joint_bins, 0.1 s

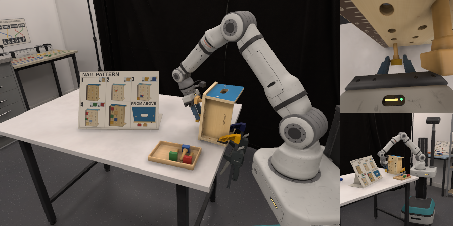R joints 51 37 96 -10 70 163, 337 -395 62, -37 20 -91, 48 87 0, 37. Torso joints 385. Base. Camera 492 645 570, -1 -91 -43, -100 3 -4

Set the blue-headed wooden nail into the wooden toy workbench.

127 130 123 128 131 127 85 128 128 128 128
